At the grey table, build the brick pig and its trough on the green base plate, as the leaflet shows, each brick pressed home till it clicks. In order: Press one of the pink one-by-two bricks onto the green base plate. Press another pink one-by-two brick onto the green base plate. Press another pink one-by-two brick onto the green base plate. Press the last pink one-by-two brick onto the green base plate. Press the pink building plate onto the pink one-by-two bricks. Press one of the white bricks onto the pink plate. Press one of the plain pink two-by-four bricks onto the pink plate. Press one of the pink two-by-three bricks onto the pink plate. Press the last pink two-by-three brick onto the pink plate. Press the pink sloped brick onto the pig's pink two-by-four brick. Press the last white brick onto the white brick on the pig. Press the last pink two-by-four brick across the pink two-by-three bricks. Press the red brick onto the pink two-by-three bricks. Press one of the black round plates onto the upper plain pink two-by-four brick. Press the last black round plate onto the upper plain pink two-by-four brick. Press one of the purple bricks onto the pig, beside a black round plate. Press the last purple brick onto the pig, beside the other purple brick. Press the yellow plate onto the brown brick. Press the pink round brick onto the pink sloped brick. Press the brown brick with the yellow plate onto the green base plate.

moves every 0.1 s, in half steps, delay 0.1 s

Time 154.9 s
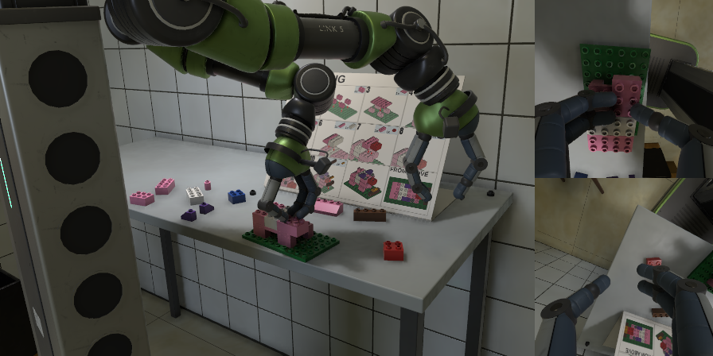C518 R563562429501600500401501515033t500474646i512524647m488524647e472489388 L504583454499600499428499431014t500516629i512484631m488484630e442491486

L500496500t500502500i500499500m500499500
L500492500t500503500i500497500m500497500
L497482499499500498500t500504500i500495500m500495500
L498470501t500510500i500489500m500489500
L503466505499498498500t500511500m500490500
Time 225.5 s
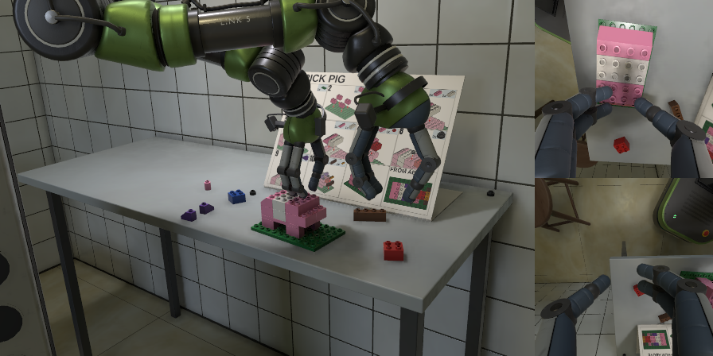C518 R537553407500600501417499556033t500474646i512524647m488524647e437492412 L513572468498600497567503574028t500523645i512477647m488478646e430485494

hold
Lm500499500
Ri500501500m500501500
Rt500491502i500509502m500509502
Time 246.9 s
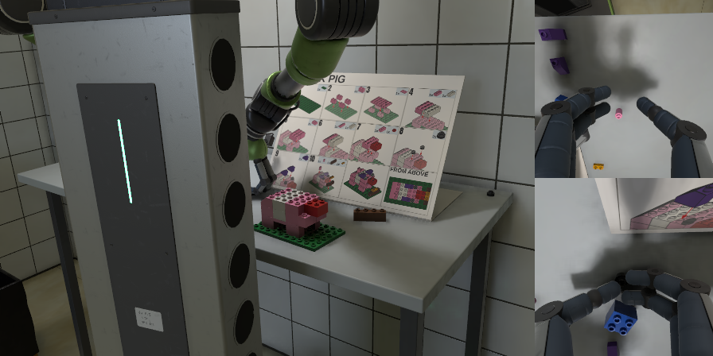C518 R485594525500600500583500444002t500488629i512511631m488504628e525492447 L443572527500600500429500571031t500525646i512476647m488476647e397484459

R499484498
R501466497500498500500
R503446496
R508424485500498500500
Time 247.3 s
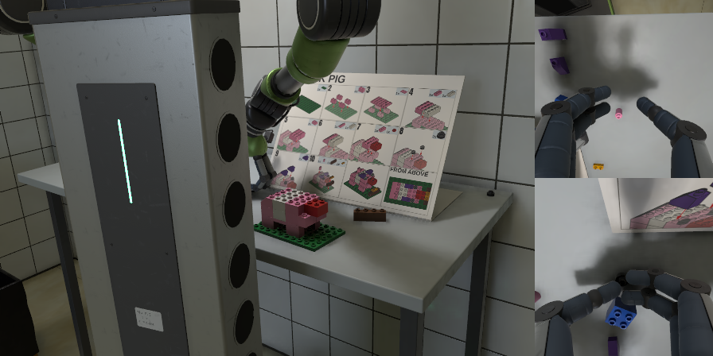C518 R485591525500600500583500444002t500488629i512511631m488504628e526492446 L443572527500600500429500571031t500525646i512476647m488476647e397484459

R519402465500496500500
R535396437499496498500
R551404407499494498500
R565428383498494496500
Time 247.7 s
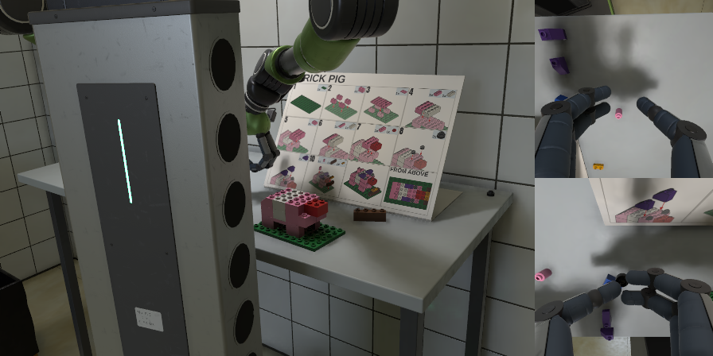C518 R488577519500600500584500446001t500489628i512511631m488504628e529492435 L443572527500600500429500571031t500525646i512476647m488476647e397484459

R574452366498494496500
R577474358498494496500
R580490354498492496500
R577498358498492496500
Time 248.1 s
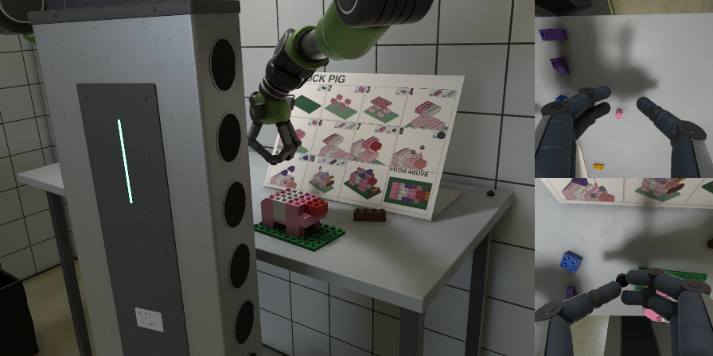C518 R500569499502600500586498448001t500489628i512511631m488504628e535488413 L443572526500600500429500571031t500525646i512476647m488476647e397484459

R575504363
R565506379498494496500t500505498i500491495
R553510400t500502499i500493496m500501501
R538512425t500501500i500494497m500503502
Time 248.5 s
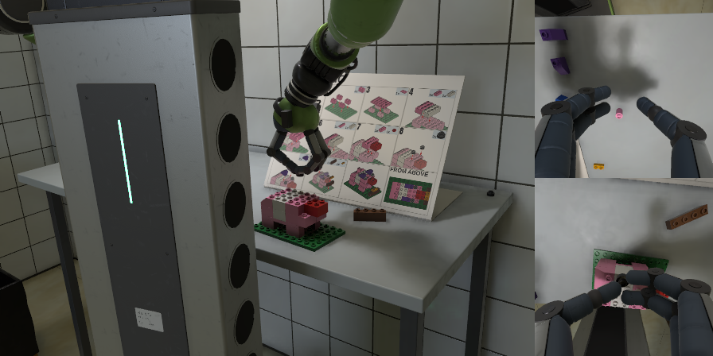C518 R512569478503600499587497452001t500489628i512511631m488504628e531479393 L443572526500600500429500571031t500525646i512476647m488476647e397484459

R528516447
R519520465
R512526479
R506522490
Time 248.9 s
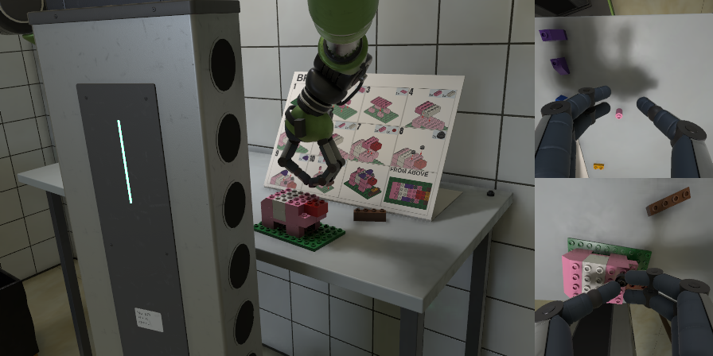C518 R517572469504600499588496452003t500488629i512510631m488506629e519474387 L443572526500600500429500571031t500525646i512476647m488476647e397484459

R505516496
hold
hold
R500500500
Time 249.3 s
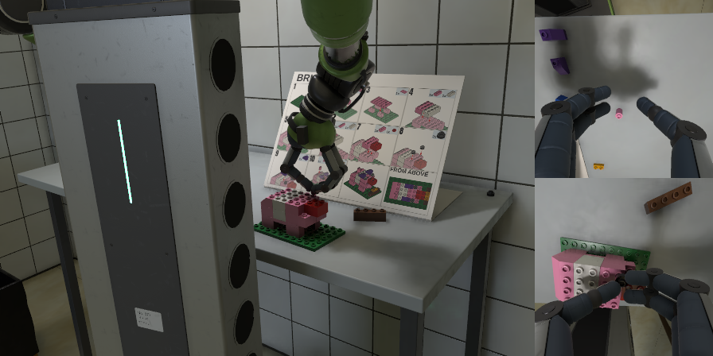C518 R517575468504600499588496452003t500488629i512510631m488506629e516474387 L443572526500600500429500571031t500525646i512476647m488476647e397484459

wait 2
R496502502497498508500
R495506504492498517500
R495506504
R497506504
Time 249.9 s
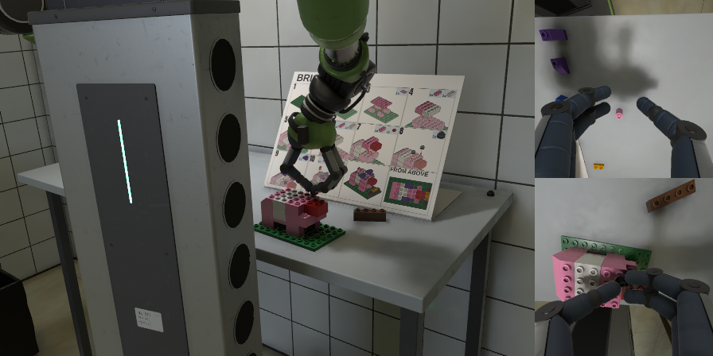C518 R517575468501600497588498453003t500488629i512510631m488506629e514475389 L443572526500600500429500571031t500525646i512476647m488476647e397484459

R499504503498500505500
R500504500
R500504500
R500506500t500503499m500499500
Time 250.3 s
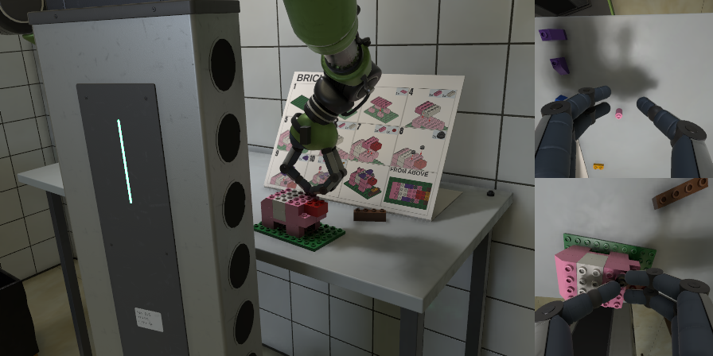C518 R516576468496600495588501453003t500488629i512510631m488506629e510477393 L443572526500600500429500571031t500525646i512476647m488476647e397484459

hold
Rt500504498i500495497m500498499
Rt500505497i500494497
Rm500498499
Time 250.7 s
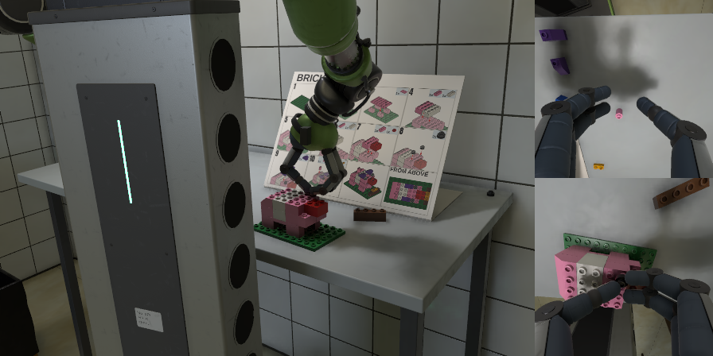C518 R516576468496600495588501453003t500488629i512510630m488505629e510477393 L443572526500600500429500571031t500525646i512476647m488476647e397484459

Rt500506497i500493497
hold
hold
R501500497496500502500
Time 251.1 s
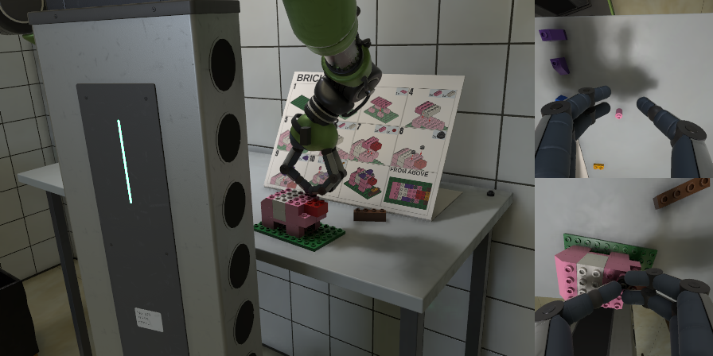C518 R516576469496600495588501453001t500489628i512509630m488504629e510477393 L443572526500600500429500571031t500525646i512476647m488476647e397484459

R503500496495500504500
R503500496494500507500
R502500499i500496499
R501500502497500504500t500503499i500498500m500499500
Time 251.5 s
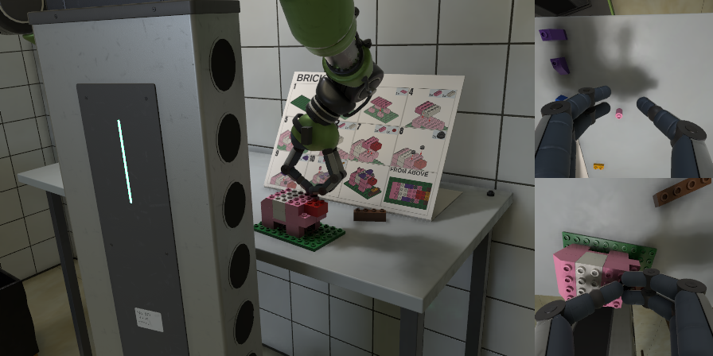C518 R516576468494600494588502453000t500491627i512505628m488504628e508477394 L443572526500600500429500571031t500525646i512476647m488476647e397484459

R501498502t500503499i500498500m500498499
Ri500498500m500497499
Rt500503499i500498500
Ri500497499
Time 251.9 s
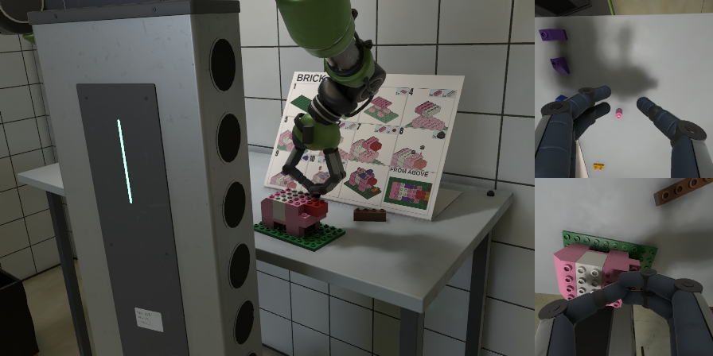C518 R516576468493599492588503453000t500494626i512503628m488503628e508478395 L443572526500600500429500571031t500525646i512476647m488476647e397484459

Rt500503499
Rt500502499i500498499
Rt500499501i500501501m500500501
hold
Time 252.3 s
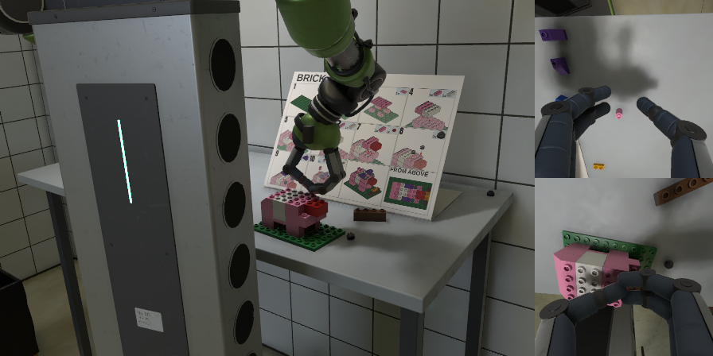C518 R516576468493599492588503453000t500494627i512503629m488503628e508478395 L443572526500600500429500571031t500525646i512476647m488476647e397484459

Rt500499501m500500501
hold
hold
R500498500t500496501i500505501m500504501
R500496500t500486502i500512501m500511501
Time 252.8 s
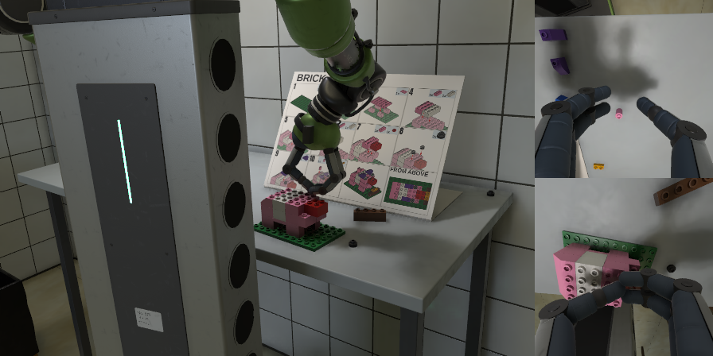C518 R516576468493599492588503453000t500493628i512504630m488503630e508478395 L443572526500600500429500571031t500525646i512476647m488476647e397484459

R500494500t500480501i500523501m500523501
R500492500t500482500i500519500m500519500
R500486500t500487500i500516500m500516500
R500478500m500510500
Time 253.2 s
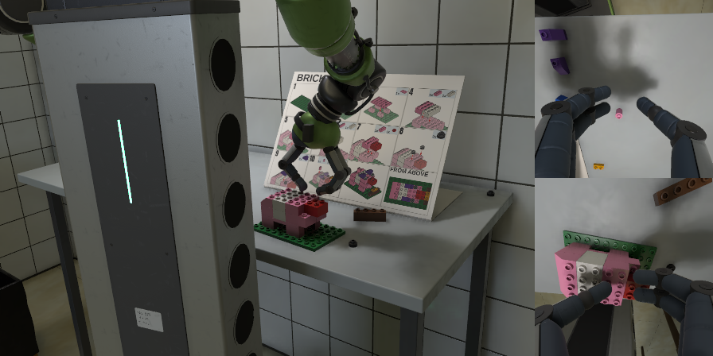C518 R516575468493599492588503453029t500475630i512522631m488521631e508478395 L443572526500600500429500571031t500525646i512476647m488476647e397484459

R497468493500490500500m500506500
R491462485500478500500
R478468468500456500500
R467478454502436499500
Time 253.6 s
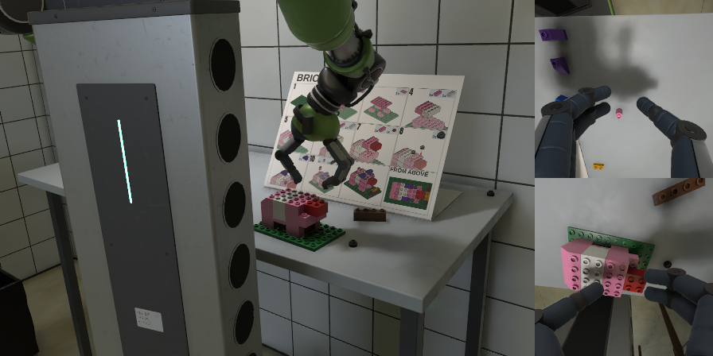C518 R516571467493599492590503457044t500469630i512530631m488530631e507476393 L443572526500600500429500571031t500525646i512476647m488476647e397484459

R462490443502418499500
R460498439502410499500
R461502441502406499500
R463506445503404501500
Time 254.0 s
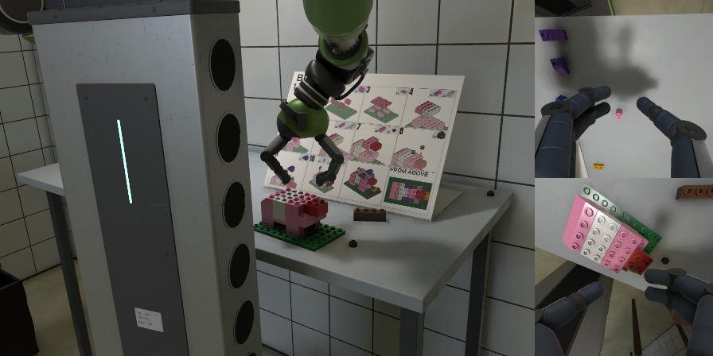C518 R511568459497600491600502495044t500469630i512530631m488531631e520474387 L443572526500600500429500571031t500525646i512476647m488476647e397484459

R464508446501404502500
R465510448501404502500
R465510450501404502500
R468510451501404502500
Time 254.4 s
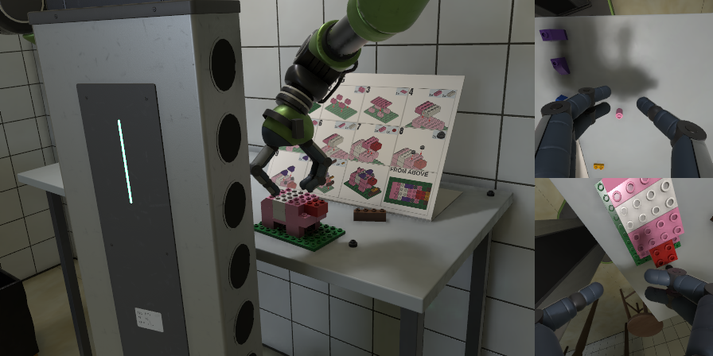C518 R505569450502600492589502546044t500469630i512530631m488531631e545475391 L443572526500600500429500571031t500525646i512476647m488476647e397484459

R470512450501404502500
R472512449501404502500
R476516449501404502500
R480518452501404502500
